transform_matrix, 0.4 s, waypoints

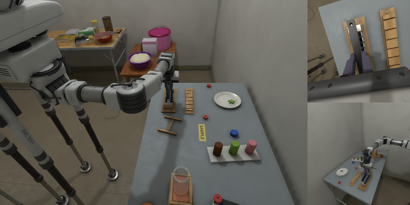R 598 405 96, -6 24 -97, 98 21 -1, 17. Base. Camera 859 -423 736, -31 69 -65, 94 34 -9
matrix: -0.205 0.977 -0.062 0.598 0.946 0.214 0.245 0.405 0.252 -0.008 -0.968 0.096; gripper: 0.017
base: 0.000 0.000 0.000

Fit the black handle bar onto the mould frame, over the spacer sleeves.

matrix: -0.209 0.976 -0.063 0.598 0.945 0.218 0.245 0.405 0.253 -0.009 -0.968 0.089; gripper: 0.000
